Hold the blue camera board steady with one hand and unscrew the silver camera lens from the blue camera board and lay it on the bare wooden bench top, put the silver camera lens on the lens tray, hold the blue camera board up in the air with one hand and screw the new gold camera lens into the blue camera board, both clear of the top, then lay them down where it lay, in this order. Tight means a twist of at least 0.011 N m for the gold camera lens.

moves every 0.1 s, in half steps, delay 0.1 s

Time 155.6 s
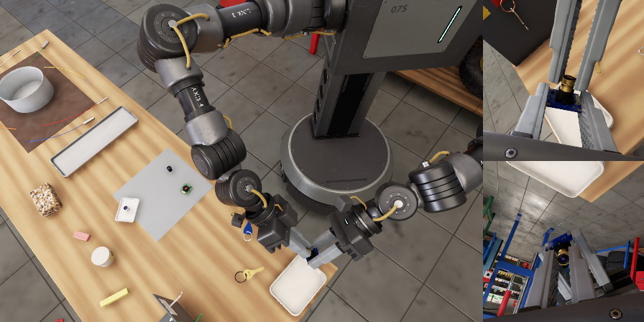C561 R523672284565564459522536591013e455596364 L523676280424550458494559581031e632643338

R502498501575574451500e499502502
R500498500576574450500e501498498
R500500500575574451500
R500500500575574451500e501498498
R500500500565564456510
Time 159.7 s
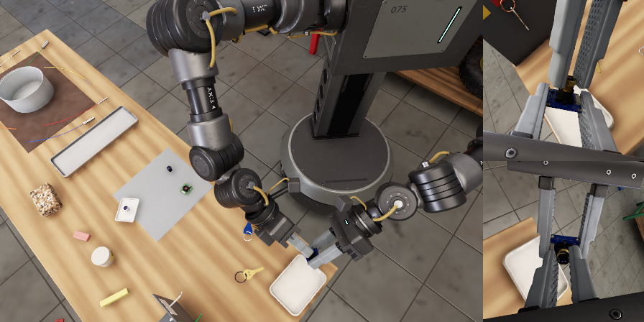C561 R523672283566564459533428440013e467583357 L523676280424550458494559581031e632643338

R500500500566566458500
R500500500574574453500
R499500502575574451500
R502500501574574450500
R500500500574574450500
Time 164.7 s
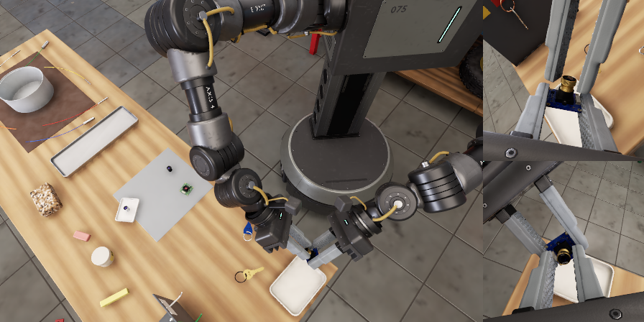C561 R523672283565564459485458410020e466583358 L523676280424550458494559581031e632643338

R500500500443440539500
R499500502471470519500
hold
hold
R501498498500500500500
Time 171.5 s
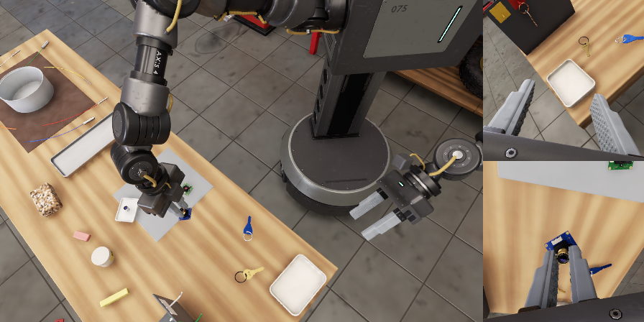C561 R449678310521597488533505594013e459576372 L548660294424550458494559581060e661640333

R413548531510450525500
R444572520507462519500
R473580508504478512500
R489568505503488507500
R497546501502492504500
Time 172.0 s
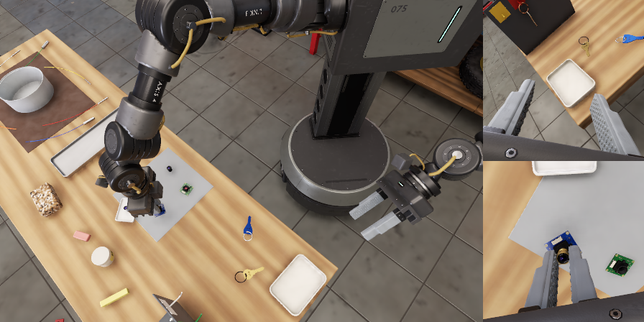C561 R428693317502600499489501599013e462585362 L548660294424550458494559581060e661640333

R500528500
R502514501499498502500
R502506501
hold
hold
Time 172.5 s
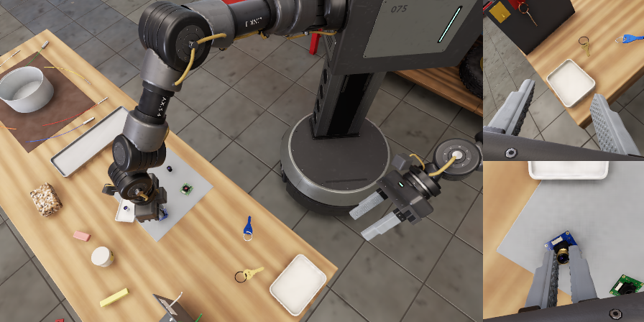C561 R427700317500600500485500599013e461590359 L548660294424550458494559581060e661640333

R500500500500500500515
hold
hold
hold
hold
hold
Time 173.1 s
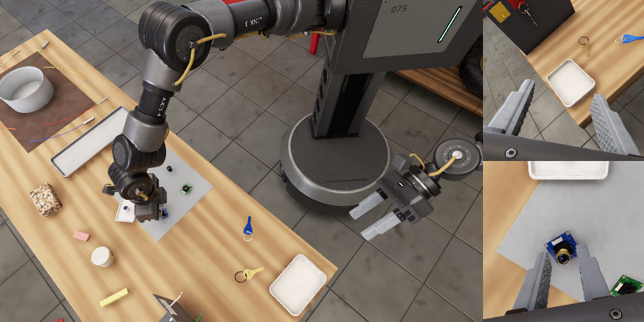C561 R427700317500600500485500599028e461590359 L548660294424550458494559581060e661640333

R500494500
R500476500
R503458499499500502500
R505448503492500509500
R507450507483500518500
R509460508476500525500
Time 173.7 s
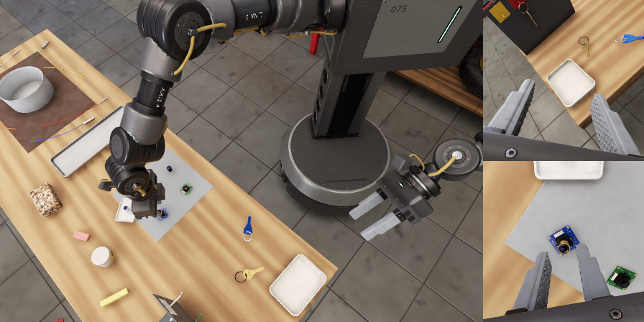C561 R427694317497600498485502599028e462584362 L548660293424550458494559581060e661640333

R511470509474500526540e495450552
R511476509472500527540e493460551
R509478511474500528540e486472551
R509476511474500528540e481480550
R511474509472500527528
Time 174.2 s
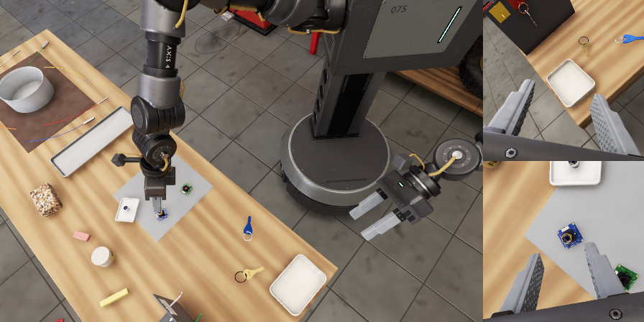C561 R430686319477595477483520597045e461571375 L548660294424550458494559581060e661640333

R511474509472500527500
R511472509474500528500
R511474509475500527500
R509474508476500525500
R506480509478500522500
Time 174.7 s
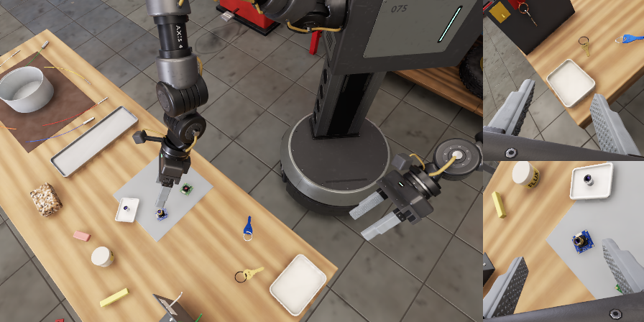C561 R433678322454576454475539589080e458568382 L548660294424550458494559581060e661640333

R506484506485500516500
hold
hold
hold
hold
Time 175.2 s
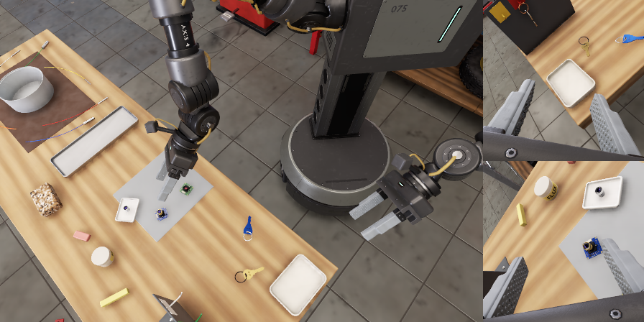C561 R434675323447565446470546584080e458569383 L548660294424550458494559581060e661640333

hold
hold
hold
hold
hold
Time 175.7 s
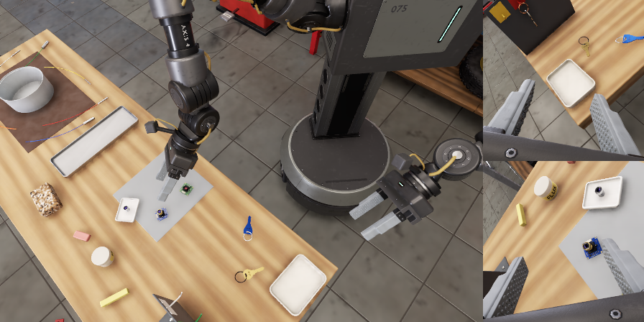C561 R434675323447565446470546584080e458569383 L548660294424550458494559581060e661640333

hold
hold
hold
hold
hold
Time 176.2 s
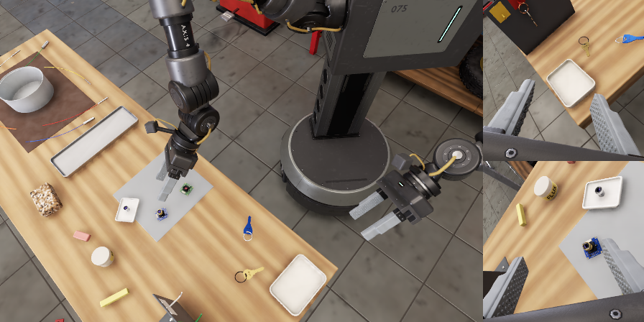C561 R434675323447565446470546584080e458569383 L548660294424550458494559581060e661640333

done
